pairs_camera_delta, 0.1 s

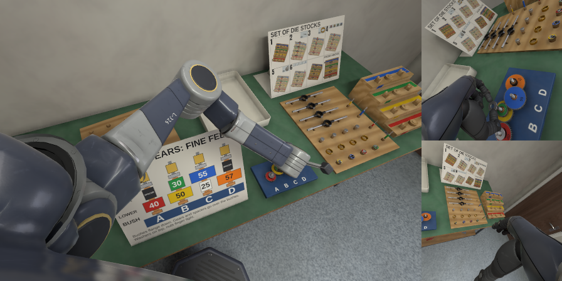R 526 51 312, 0 56 83, 40 -76 52, 96, tips 15 -12 123, 21 106 124, 4 106 125, -13 107 122, -28 104 102. L 252 82 747, 0 57 82, -29 79 -54, 8, tips 18 -31 107, 18 -62 108, 7 -45 63, -11 -43 56, -22 -42 51. Base. Head 24 56. Camera 739, 0 -56 -83

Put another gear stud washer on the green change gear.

R: position x=+0 y=+0 z=+0 rotation rx=-0.1 ry=+0.1 rz=+0.0 | L: position x=+1 y=+7 z=+9 rotation rx=+0.1 ry=+0.0 rz=+0.0 grip=-8 thumb thumb_x=+0 thumb_y=-3 thumb_z=-2 index index_x=+1 index_y=+5 index_z=-2 middle middle_x=+0 middle_y=+1 middle_z=+0 ring ring_x=+0 ring_y=+0 ring_z=+0 little little_x=+1 little_y=+1 little_z=+1 | base forward=+0 left=+0 turn_left=+0.0
